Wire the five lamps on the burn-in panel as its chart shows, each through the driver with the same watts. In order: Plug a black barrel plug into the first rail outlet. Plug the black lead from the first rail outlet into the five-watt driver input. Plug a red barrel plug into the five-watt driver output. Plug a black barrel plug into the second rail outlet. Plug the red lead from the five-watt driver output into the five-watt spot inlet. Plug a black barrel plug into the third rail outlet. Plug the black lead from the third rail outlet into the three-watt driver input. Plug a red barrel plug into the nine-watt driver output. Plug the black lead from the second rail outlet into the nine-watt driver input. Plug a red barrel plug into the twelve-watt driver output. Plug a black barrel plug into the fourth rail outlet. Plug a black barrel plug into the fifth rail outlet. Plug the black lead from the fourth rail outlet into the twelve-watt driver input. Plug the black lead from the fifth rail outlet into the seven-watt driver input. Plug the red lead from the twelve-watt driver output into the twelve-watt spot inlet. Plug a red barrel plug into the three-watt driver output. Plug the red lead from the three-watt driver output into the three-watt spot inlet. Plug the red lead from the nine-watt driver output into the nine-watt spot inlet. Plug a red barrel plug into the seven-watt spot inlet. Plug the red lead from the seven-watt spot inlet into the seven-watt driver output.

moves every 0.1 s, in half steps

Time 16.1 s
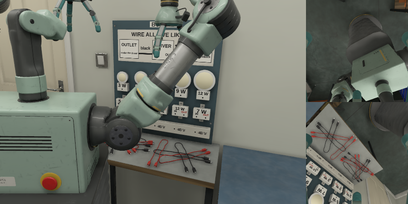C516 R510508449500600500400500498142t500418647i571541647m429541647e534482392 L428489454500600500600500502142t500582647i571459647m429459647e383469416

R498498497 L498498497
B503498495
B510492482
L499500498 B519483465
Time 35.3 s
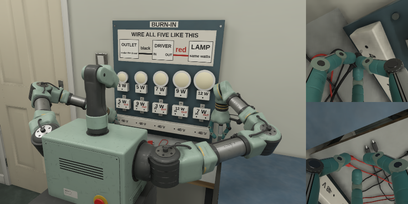C516 R579609491505599511405508471024t500480647i517510647m483510647e594577422 L443622569527563573522423560004t500506642i512496645m489496644e363562507

hold
L499498498
L500498500502502499500i472507481
L499500504509508497500
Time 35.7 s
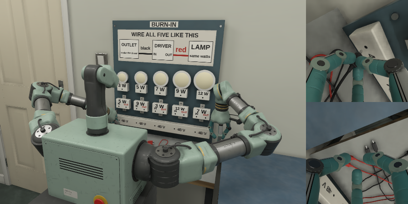C516 R579609491505599511405508471024t500480647i517510647m483510647e594577422 L443622570527563573522423559004t500506642i512496645m489496644e363562507

L501502508515514495500
L502502512515514495500i472506481
L503500514t501496498m524507484
L504498516
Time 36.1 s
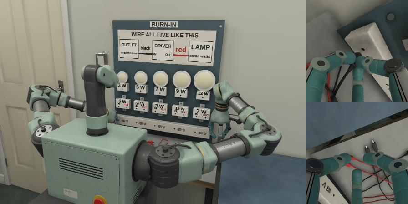C516 R579609491505599511405508471024t500480647i517510647m483510647e594577422 L444622571533558575524418553004t500506642i512496645m489496644e360566507

L505496515
hold
Lt501497498m525507484
Li473506482
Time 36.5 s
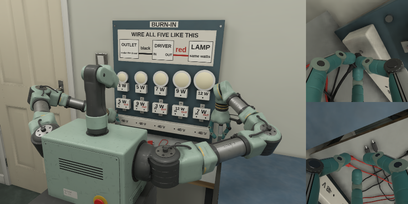C516 R579609491505599511405508471024t500480647i517510647m483510647e594577422 L444622573534557575524418552004t500506642i511496645m489495644e361567507

hold
Lt501498499m524507485
hold
hold
L502498506t501496498i468508477m528509481
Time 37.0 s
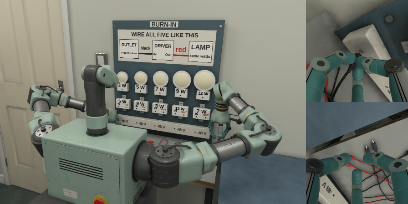C516 R579609491505599511405508471024t500480647i517510647m483510647e594577422 L444622573534557575524418552004t500506642i511496645m489495644e361567507

L504498511t501495498i468509476
L505498515i469508477m528509480
L506498517t501496498i469508478
L505498519m527509481
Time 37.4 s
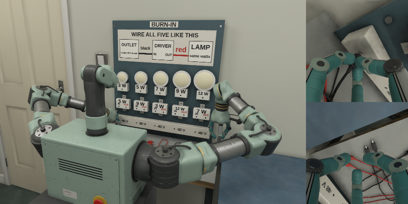C516 R579609491505599511405508471024t500480647i517510647m483510647e594577422 L445622574534558575524418552004t500505641i511495645m489494644e362567507

L506500521t501497499
Lt500490493i475513482m524513483
hold
Lt500491494
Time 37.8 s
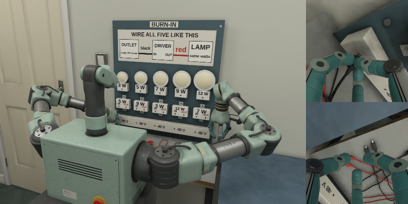C516 R579609491505599511405508471024t500480647i517510647m483510647e594577422 L445622575534558575524418552003t500503640i511493644m488496644e362567508

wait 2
L503500508498502501500
L501500504494502502500
L501500502
L500500500
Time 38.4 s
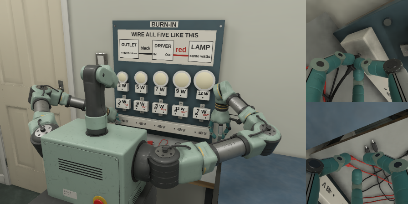C516 R579609491505599511405508471024t500480647i517510647m483510647e594578422 L445622575534559573524419554002t500503640i511494644m488496644e362566508

hold
hold
L504500505
L505500509
L507500512e515494507
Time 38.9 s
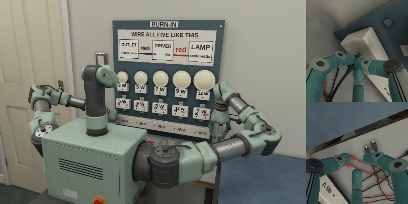C516 R579609491505599511405508471024t500480647i517510647m483510647e594577422 L445622575534560573525420554002t500503640i511494644m488497644e362566508

L505500515
L507500519
L507502519
hold
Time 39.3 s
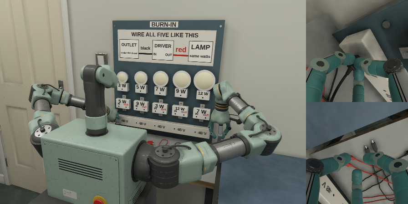C516 R579609491505599511405508471024t500480647i517510647m483510647e594577422 L445622576534560573525420554002t500503640i511494644m488497644e363565508

hold
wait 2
L501500504t500496498i487507493m513506493
L499500498t500501500i499500500m501500500
L499498496t500502500i501499500m499499500
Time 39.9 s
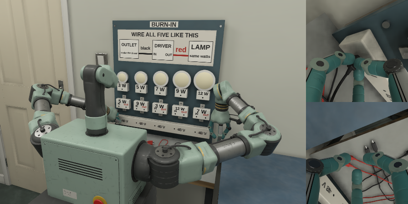C516 R579609491505599511405508471024t500480647i517510647m483510647e594577422 L445622576534560573525420554003t500503640i512494645m488497644e363565508

L497498492t500503500i502499500m498499500
L491490482m498499500
L486480469m499499500
L480468456497496499500
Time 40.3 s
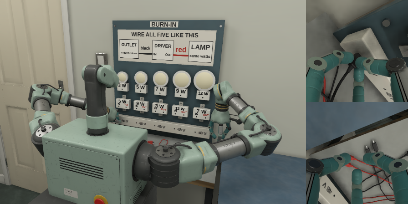C516 R579609491505599511404508471024t500480647i517510647m483510647e594577422 L444621574534560573525420554008t500506640i514493645m485495644e361565507

L477460442494488500500m501500500
L470450430487472498500t500505503i501499501m500498501e497450480
L468444418478456497500t500509505i502498501m498497502e515430482
L466444412473440497500t500510505i503498501m498496501
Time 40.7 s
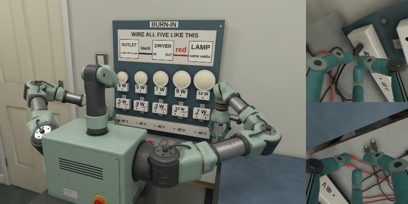C516 R579609491505599511404508471024t500480647i517510647m483510647e594577422 L441615566528562573520422559011t500509641i514493645m486494645e359559503

L468452412471430498500t500508503i502498501m498497501
L469468415474424499500t500505502
L472488423477422500500i501499501m499499501
L478522446480420503500t500502501
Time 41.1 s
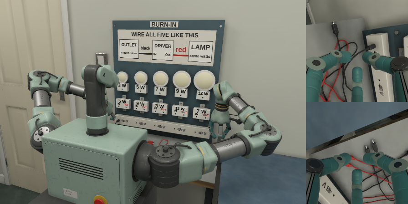C516 R579609491505599511404508471024t500480647i517510647m483510647e594577422 L434609551500573568490432573022t500519646i517491646m483491646e367547502

L489552474484418504500e615484541
L498574507489418504500
L504582535494420506500
L506580551498426507500
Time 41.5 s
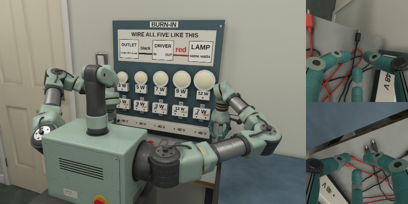C516 R579609491505599511405508471024t500480647i517510647m483510647e594577422 L432619550471578555460437567023t500520646i517490647m483491647e384546509

L505572560501434508500
L502560559503448508500
L501548551502464506500
L500530534503480503500
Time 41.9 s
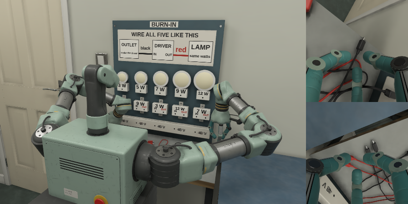C516 R579609491505599511405508471024t500480647i517510647m483510647e594577422 L433629559451576543444435551023t500520646i517490647m483490647e399554515

L498514518503490501500
hold
hold
Lm499500500
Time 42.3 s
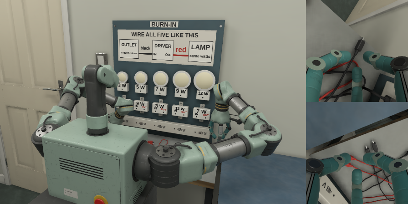C516 R579609491505599511404508471024t500480647i517510647m483510647e594577422 L433631561449575542442434548023t500520646i517490647m483490647e402556516

hold
L490502508
L473510520
L458518532m500499500
L454524536
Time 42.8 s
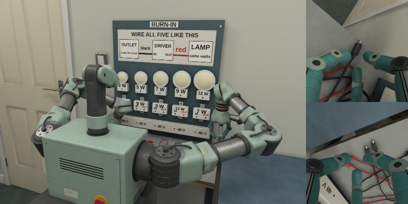C516 R580609491505599511404508471024t500480647i517510647m483510647e594577422 L429633564449575542442434548023t500520646i517490647m483490647e400558517

L460528530
L473528518
L484524508m499501500
L492516503
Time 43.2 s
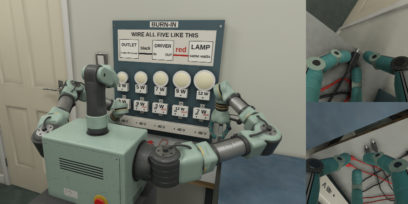C516 R579609491505599511404508471024t500480647i517510647m483510647e594577422 L425638568449575542442434548024t500520646i517490647m483490647e397561517

L496508501t500495500i495503500m504503500
Li495502500
L496504499t500495500i495502500m504502500
L497504499499500498500t500498500i498500500
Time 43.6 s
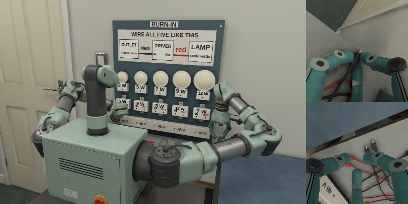C516 R579609491505599511404508471024t500480647i517510647m483510647e594577422 L425638568449575542442434548014t500514647i513494647m486493646e397562518

L497504499t500495498i492503496m507503497
Lt500488494i483508490m516508491
L497502499500500500500t500483490i476512484m524512485
L497500499t500485491i476511484m524511485
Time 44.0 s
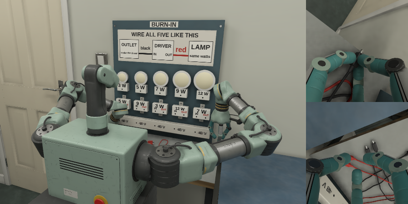C516 R579609491505599511404508471024t500480647i517510647m483510647e594577422 L425639568450576542441435548007t500510644i512496645m488496645e396562518

hold
Li476510484
Lm523510485
hold
L497500497
L496492495
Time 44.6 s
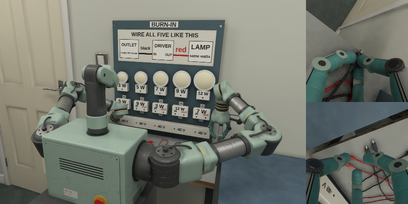C516 R579609491505599511404508471024t500480647i517510647m483510647e594577422 L425639568450575542442434548006t500509643i512497645m489497645e396562518

L494480489
L495470485500502500500
L493462481499504498500
L490452474499512498500
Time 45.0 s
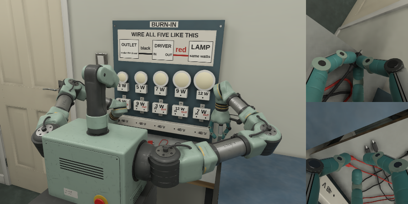C516 R579609491505599511405508471024t500480647i517510647m483510647e594577422 L424635566450575543442434548005t500507643i512497645m489496645e395560517

L490442467499522496500t500488493i475510483
L493424458498540494500
L497412452497556492500
L504406447500568494500
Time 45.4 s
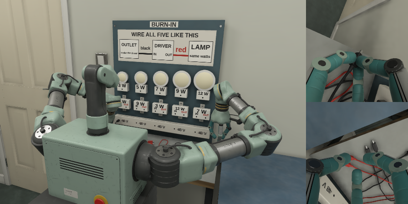C516 R579609491505599511404508471024t500480647i517510647m483510647e594577422 L424623560463577551452437561005t500507643i512497645m489496645e385552512

L511408449502574495500
L522412454506578498500
L532416461508578499500e420476450
L542420476513578500500e434486458
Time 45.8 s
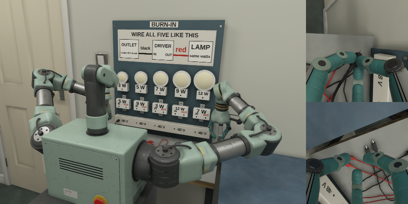C516 R579609491505599511404508471024t500480647i517510647m483510647e594577422 L427611554485576563477436573005t500507643i512497645m489496645e370546503

L551426494518578502500e445498467
L555438527522576503500e455516482
L554452555525572504500e466530495
L544470573522558503500
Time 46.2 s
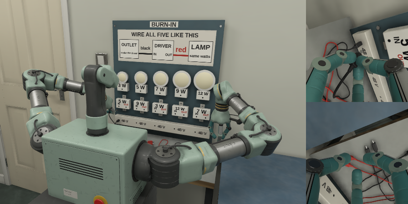C516 R579609491505599511404508471024t500480647i517510647m483510647e594577422 L437601556512569571508428569005t500507643i512497645m489496645e362547499

L534484575518544502500
L527492567511528500500
L520496554
L513498536504506499500
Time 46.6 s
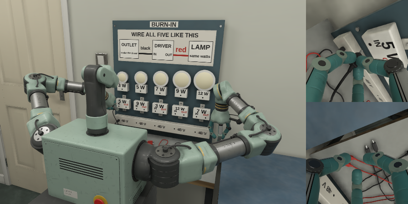C516 R579609491505599511405508471024t500480647i517510647m483510647e594577422 L442599569526564572522423560005t500507643i512497645m489496645e361551501

hold
hold
hold
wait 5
L499496496
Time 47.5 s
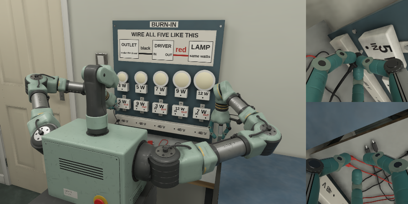C516 R579609491505599511404508471024t500480647i517510647m483510647e594577422 L443599570527564572522423560005t500507643i512497645m489496645e362552502

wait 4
L499498498
hold
hold
L501498502509504497500
L503500508521510492500
L502500512523510492500
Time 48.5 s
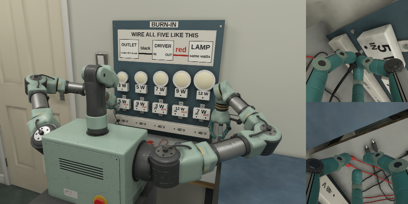C516 R579609491505599511405508471024t500480647i517510647m483510647e594577422 L443599570528562573522421558005t500507643i512497645m489496645e361553502

L503500514517508494500
L505498515
L505498515e511498507
Le513496506
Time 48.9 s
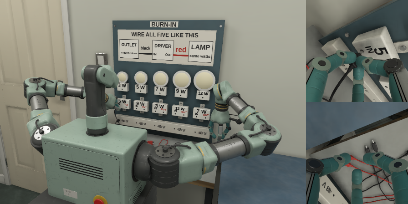C516 R579609491505599511405508471024t500480647i517510647m483510647e594577422 L444599573533554577521416550004t500506643i512497645m489496645e360557503

L502496506
hold
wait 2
L502498506t500489493i473512481m525511482
L503498509t500488493i472513480m526512481
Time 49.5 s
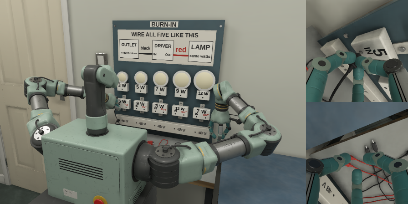C516 R579609491505599511405508471024t500480647i517510647m483510647e594577422 L445599574533554577521416550004t500505642i512496645m489496645e360556503

L505498513t500488492i472513479
L506500517
L507500519
L507500519
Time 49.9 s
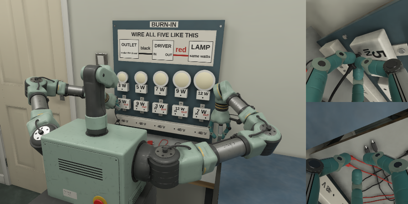C516 R579609491505599511405508471024t500480647i517510647m483510647e594577422 L445599575533554577521416550003t500504641i512496645m489496645e361556503

hold
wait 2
L503502509
hold
hold
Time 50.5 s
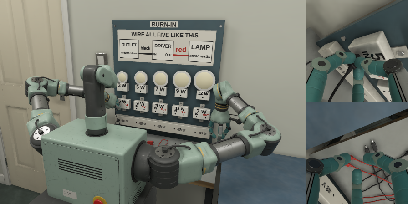C516 R579609491505599511405508471024t500480647i517510647m483510647e594578422 L445599576533554577521416550003t500504641i512496645m489496645e362556504

L501500504t500494497i485507492m514507492
L499498498t500501500i499500500m501500500
L499496496t500502500i501499500m499499500
L497496492t500503500i502499500m498499500
L492488479t500504500i502498499m497498499
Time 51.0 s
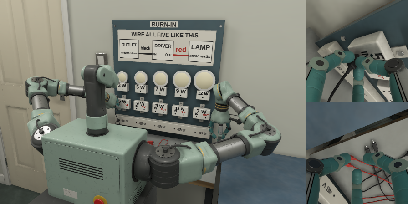C516 R579609491505599511404508471024t500480647i517510647m483510647e594578422 L445599576533554577521416550006t500506641i514495646m488496645e361556504

L486478462m498498500
L478466446499504503500
L475460430497508503500t500501501
L472452412494516506500t500505503i501498501m498498501e451476452
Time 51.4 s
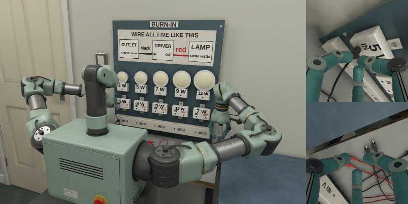C516 R579609491505599511404508471024t500480647i517510647m483510647e594577422 L443595569534555577523416550012t500509641i516493645m485494645e357554500

L479452390493526509500t500507504m498497501e446478445
L500468377490538512500t500508503i501498501m498497501e455480453
L526490373488546513500t500505502e474488469
L560522389488554513500t500503502i501499501e501492497
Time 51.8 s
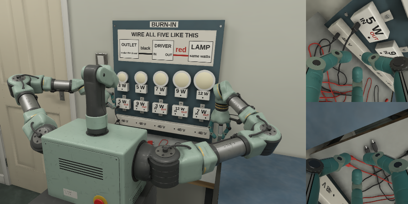C516 R579609491505599511405508471024t500480647i517510647m483510647e594577422 L442590551543560568536420548020t500518645i516491646m484491646e349551492

L585546407488558513500t500502501m499499501
L602566429488562513500
L607578444489564510500
L610584456490564508500
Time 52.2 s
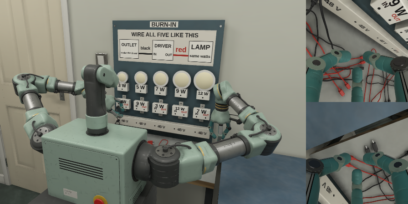C516 R579609491505599511404508471024t500480647i517510647m483510647e594577422 L454597539555567550553426540023t500519646i517491647m483490647e354551497

L608590465493564505500e577530566
L607596478494560500500e584540567
L603602490496556499500
L589602506497548497500
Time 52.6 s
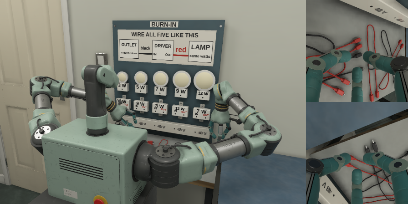C516 R579609491505599511405508471024t500480647i517510647m483510647e594577422 L474614533567571523567429521023t500520646i517491647m483490647e367556507

L577598519499542496500
L556584526499530496500
L540568528499522496500
L522542520
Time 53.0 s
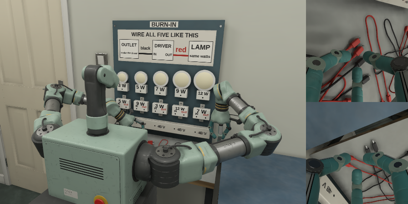C516 R579609491505599511405508471024t500480647i517510647m483510647e594577422 L485628536571570509569429508023t500520646i517491647m483490647e377567514

L510522511
hold
hold
hold
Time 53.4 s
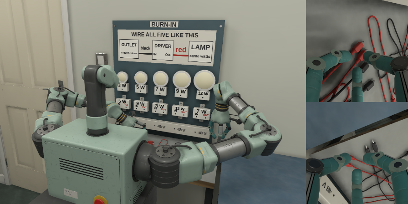C516 R579609491505599511405508471024t500480647i517510647m483510647e594577422 L486631537572569507569428507023t500520646i517491647m483490647e379570516

L509508501
L517518506500502500500
L522526507
L518528508
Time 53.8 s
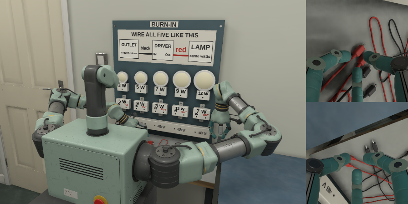C516 R579609491505599511404508471024t500480647i517510647m483510647e594577422 L489634539572569506569428506023t500520646i517491647m483490647e381572517

L510526503
L504522501
L502514495
L504506492
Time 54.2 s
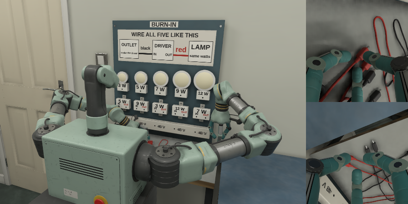C516 R579609491505599511405508471024t500480647i517510647m483510647e594577422 L490638539572569506569428506023t500520646i517491647m483491647e383574518

L505502490i500499500
L509500488
L516500492m499499500
L524498496i500498500
